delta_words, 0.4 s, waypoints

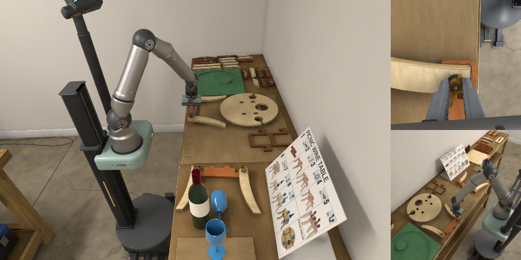R -91 861 1241, -10 99 -2, -99 -10 -2, 16. Base. Camera 929, -5 62 78, 100 8 0

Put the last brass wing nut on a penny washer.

R near 1 tipnear 5 cw 51 close 16 B500500500
